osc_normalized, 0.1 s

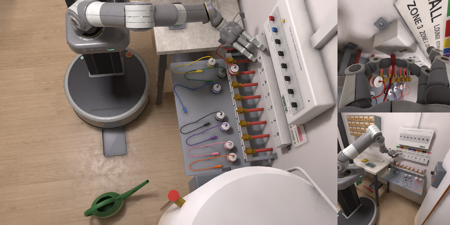R 253 742 258, 50 76 -42, 64 1 77, 7, tips 0 -18 156, 30 94 177, 0 13 159, -30 95 177. Base. Camera 955 191 1597, -30 9 -95, 11 99 6

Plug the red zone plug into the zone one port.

[0.000, 0.000, 0.000, 0.000, 0.000, 0.000, 1.00, 0.000, 0.000, 0.000, 0.000, 0.000, 0.000, 0.000, 0.000, 0.000, 0.000, 0.000, 0.000, 0.000, 0.000, 0.000]
